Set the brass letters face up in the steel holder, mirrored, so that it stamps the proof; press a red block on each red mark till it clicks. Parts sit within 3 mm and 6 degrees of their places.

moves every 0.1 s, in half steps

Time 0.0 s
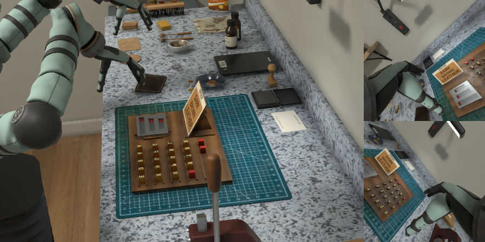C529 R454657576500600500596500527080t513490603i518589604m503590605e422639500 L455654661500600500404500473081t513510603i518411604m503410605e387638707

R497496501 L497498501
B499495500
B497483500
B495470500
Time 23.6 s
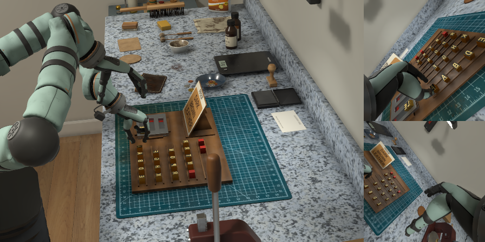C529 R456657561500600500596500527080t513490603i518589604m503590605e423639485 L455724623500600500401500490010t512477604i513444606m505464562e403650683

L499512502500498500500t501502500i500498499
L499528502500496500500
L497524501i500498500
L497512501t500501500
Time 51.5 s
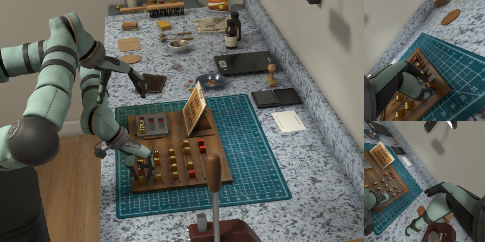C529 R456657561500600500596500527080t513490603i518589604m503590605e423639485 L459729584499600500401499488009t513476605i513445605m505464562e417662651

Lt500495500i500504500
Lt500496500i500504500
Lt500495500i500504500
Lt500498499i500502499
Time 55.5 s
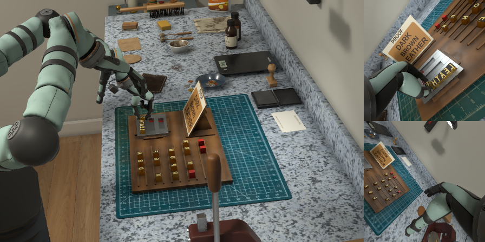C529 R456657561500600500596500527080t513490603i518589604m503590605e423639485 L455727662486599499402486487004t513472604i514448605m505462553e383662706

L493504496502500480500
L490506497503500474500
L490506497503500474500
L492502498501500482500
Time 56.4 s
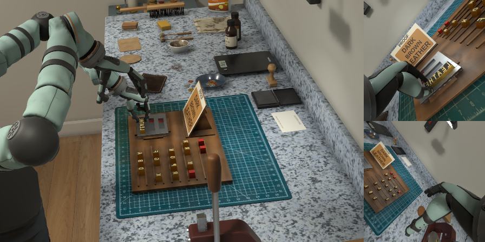C529 R456657561500600500596500527080t513490603i518589604m503590605e424639485 L454728662505600501401505487004t513472604i513448605m505462553e378665710

Lt500501500i500499500
Lt500501500i501498500
Lt500502500i500498500
hold
L498498499i500499500
Lt500502500m500501503
L498492499i499500500m500501506
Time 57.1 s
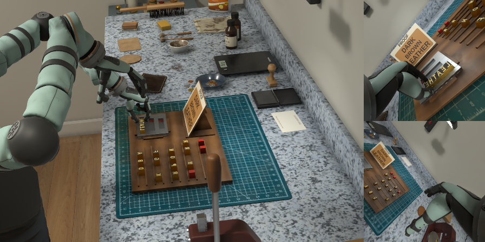C529 R456657561500600500596500527080t513490603i518589604m503590605e424639485 L454728662504600501401505487009t513475604i514445605m505463554e378665710

L498480499i499500500m500501506
L500474496m500500503
L507472488m500500502
L519478471500502500500m500500502
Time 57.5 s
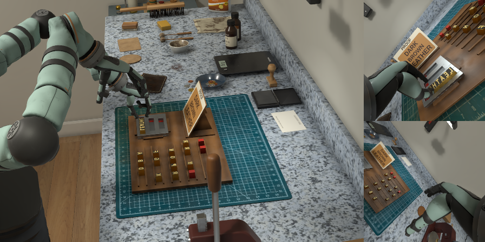C529 R455657561500600500596500527080t513490603i518589604m503590605e423639485 L456724660504600501401505488009t513476604i513445605m505464559e379663709

L537486452499502502500
L548492440m500500502
L551496439501502503500m500500502
L551496442
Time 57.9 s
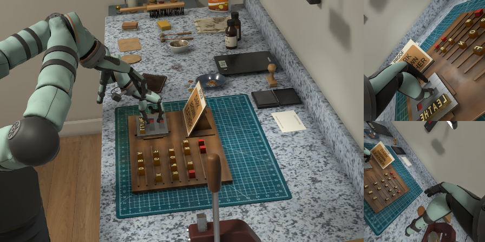C529 R456657561500600500596500527080t513490603i518589604m503590605e424639485 L466723647502600501401502489009t513476604i513445605m505464561e391664701

L552496445499500502500m500500502
L554496446
L556498447500502500500e550506441
L557500447500502500500
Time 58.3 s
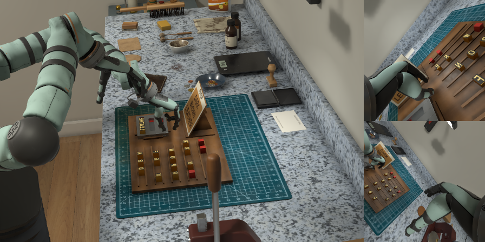C529 R456657561500600500596500527080t513490603i518589604m503590605e423639485 L479723635500600501401500490009t513476604i513445605m505464563e403665688

L559500448
L551502458498502499500
L536502472
L519500488
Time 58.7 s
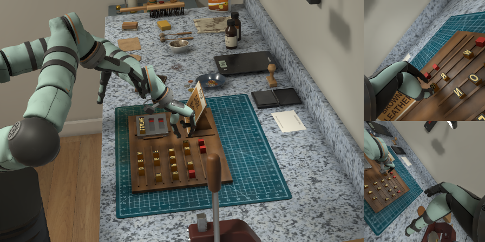C529 R456657561500600500596500527080t513490603i518589604m503590605e423639485 L489724626499600500400499490009t513476604i513445605m505464563e411668676

L505498496
hold
L496498502
hold
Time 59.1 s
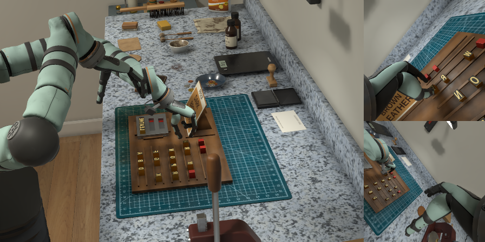C529 R456657561500600500596500527080t513490603i518589604m503590605e423639485 L489724626500600500400500490009t513476604i513445605m505464563e411668675

hold
L496512502500498500500t500503500i500498500
L495526504
L496524502500498500500i500498500
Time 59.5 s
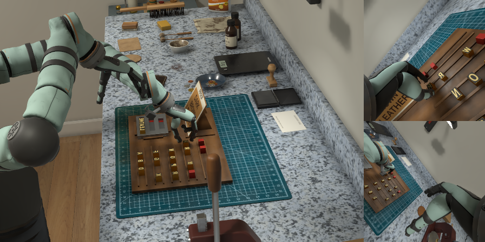C529 R456657561500600500596500527080t513490603i518589604m503590605e423639485 L489728627500600500401500489012t513478604i513443605m505464563e411670675

L496512502
L497504501
hold
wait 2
Lt500495500i500505500
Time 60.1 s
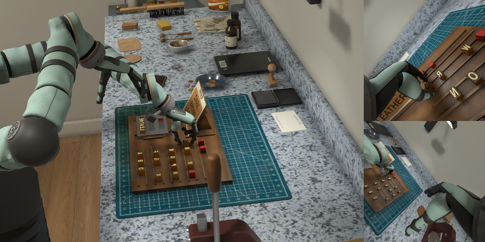C529 R456657561500600500596500527080t513490603i518589604m503590605e423639485 L489729627500600500401500489013t513479604i513443605m505464563e411671674

hold
Lt500495500i500506500
Lt500496500i501506500
Lt500496500i501506500
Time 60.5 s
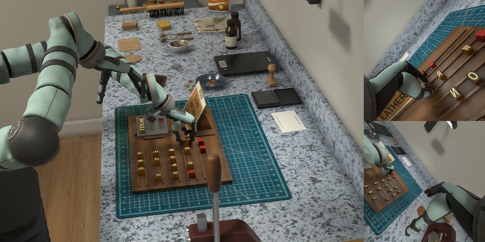C529 R456657561500600500596500527080t513490603i518589604m503590605e423639485 L489729627500600500401500489006t513474604i513448606m505464563e411671674

Lt500498499i500504498m500500499
Lt500493498i501508497m500500498
Lt501487496i502512495m500500497
L497488501t501486496i502512496
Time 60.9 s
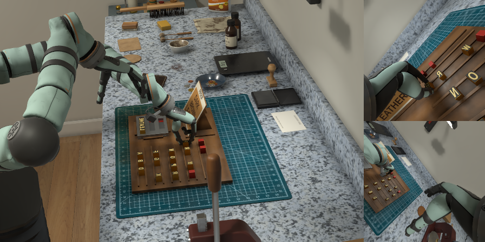C529 R456657561500600500596500527080t513490603i518589604m503590605e423639485 L489729627500600500401500489005t513474604i513450605m505464561e411671674

L497472501t501486496i502513496m500500497
L493464505m500500497
L485462510501500503500i502513495
L471470523499500506500m500500497
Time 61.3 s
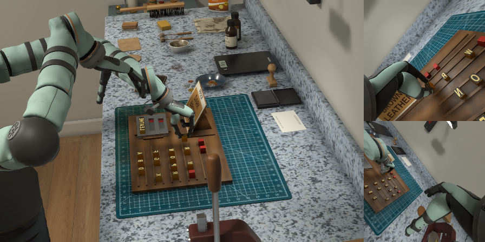C529 R456657561500600500596500527080t513490603i518589604m503590605e423639485 L488723627499600500401499489004t513473604i513450606m506464558e410668676

L452482540500500509500
L438492552499500511500
L432496558499502511500t502486495m500500498e457482560
L436496560499502511500
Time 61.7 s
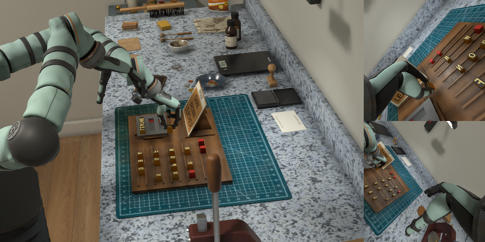C529 R456657561500600500596500527080t513490603i518589604m503590605e423639485 L476721638493600499401493490004t513473604i513450605m506463555e403664688

L438498561499500511500
L440498565499500513500m500499498
L444498567499500513500
L447498569499500511500
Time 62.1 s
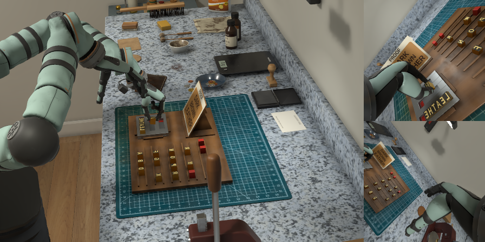C529 R456657561500600500596500527080t513490603i518589604m503590605e423639485 L464721652485599498402485490004t513473604i513450605m506463553e392662700

L452500569499500511500
L461502561500500509500
L474502542
L484500523501500503500
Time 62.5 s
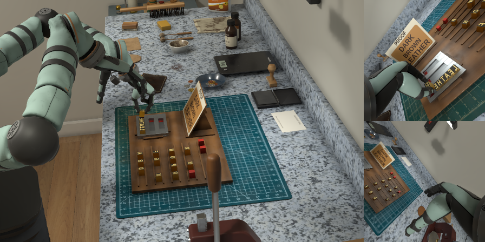C529 R455657562500600500596500527080t513490603i518589604m503590605e423639485 L455722664480598498403480490004t513473604i513450605m506462553e382661707

hold
L497496501
hold
hold
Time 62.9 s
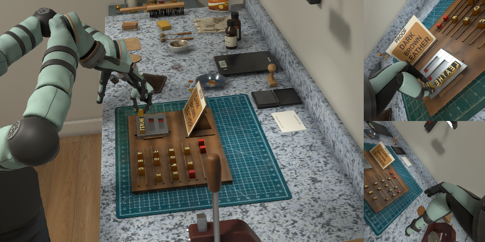C529 R456657561500600500596500527080t513490603i518589604m503590605e423639485 L455722666479598498403479490004t513473604i513450605m506462553e381661708

L498510499501502498500
L498522499502502497500
L498520499
L498512499
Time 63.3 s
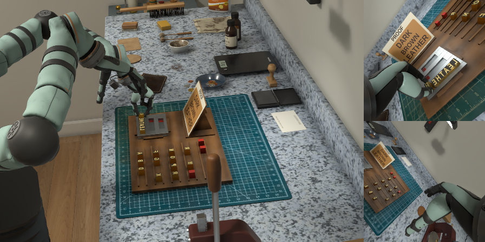C529 R456657561500600500596500527080t513490603i518589604m503590605e423639485 L455726666481598499402481491004t513473604i513450605m506462553e381663708

L500504500
L503500499501500498500
L499500497501500489500
L493502496503500479500
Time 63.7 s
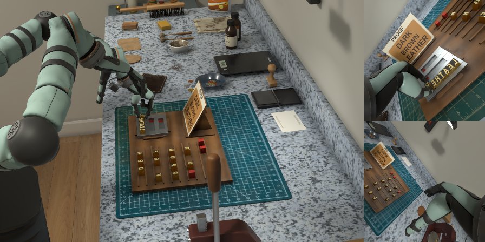C529 R456657561500600500596500527080t513490603i518589604m503590605e423639485 L455727665486599500401486491004t513473604i513450605m506462553e381664708

L490504497503500474500
L490504497503500474500
L492502498501500482500
hold
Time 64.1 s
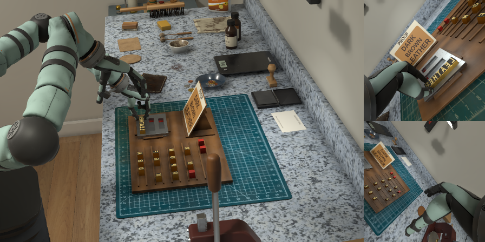C529 R456657562500600500596500527080t513490603i518589604m503590605e423639485 L454728665502600501400502491004t513473604i513450605m506462553e376667711

hold
L498498499t501490497i502510497
Lt500497499i500503499
Lt500501500i500499500
Lt500501500i500499500
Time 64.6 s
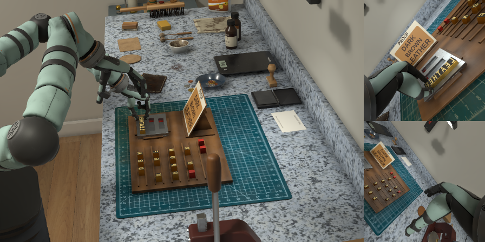C529 R456657561500600500596500527080t513490603i518589604m503590605e423639485 L454728665501600501400502491006t513474604i513448605m506462553e376667711

Lt500502500i500499500
Lt500502500i500498500
Lt500502500
hold
Li500498500m500501504
L498486499
L497474498m500501507
